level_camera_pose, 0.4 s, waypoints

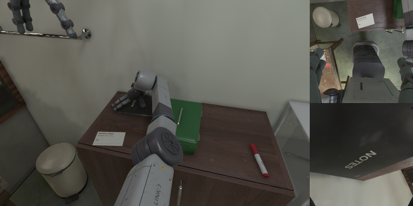R -139 562 742, -38 83 42, -81 -7 -59, 126, tips 0 -102 126, 12 101 130, -12 102 129. L -260 106 434, 0 100 0, 93 0 -37, 126, tips 0 75 145, 12 -74 147, -12 -74 147. Camera 1371, -1 61 79, 100 2 0
R465641436462583542419493441126t500500500i500500500m500500500 L435526359500600500593500463126t500500500i500500500m500500500

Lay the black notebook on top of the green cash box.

R463641429462583542419493442126t500500499i500501499
